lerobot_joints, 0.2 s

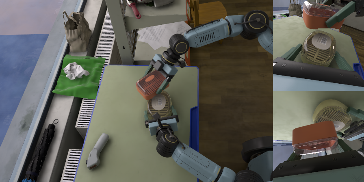R joints -62 143 54 65 138 -42 -30, 673 -246 102, 55 44 -71, -63 78 -1, 93. L joints 73 -9 -44 32 -85 54 -62, 640 -152 26, 22 -90 -37, -97 -24 1, 108. Torso joints 20. Camera 548 415 994, 17 -56 -81, -99 -11 -14
{"right_j1.pos": -62.2, "right_j2.pos": 143.2, "right_j3.pos": 53.7, "right_j4.pos": 65.2, "right_j5.pos": 137.7, "right_j6.pos": -41.9, "right_j7.pos": -29.6, "right_grip.pos": 85, "left_j1.pos": 72.7, "left_j2.pos": -9.0, "left_j3.pos": -43.5, "left_j4.pos": 32.2, "left_j5.pos": -84.8, "left_j6.pos": 54.2, "left_j7.pos": -61.6, "left_grip.pos": 99, "t1.pos": 19.9}

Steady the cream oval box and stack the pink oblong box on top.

{"right_j1.pos": -65.0, "right_j2.pos": 142.3, "right_j3.pos": 59.5, "right_j4.pos": 67.9, "right_j5.pos": 139.8, "right_j6.pos": -44.8, "right_j7.pos": -38.8, "right_grip.pos": 82, "left_j1.pos": 72.8, "left_j2.pos": -9.2, "left_j3.pos": -43.4, "left_j4.pos": 31.7, "left_j5.pos": -84.7, "left_j6.pos": 54.3, "left_j7.pos": -61.9, "left_grip.pos": 96, "t1.pos": 19.9}
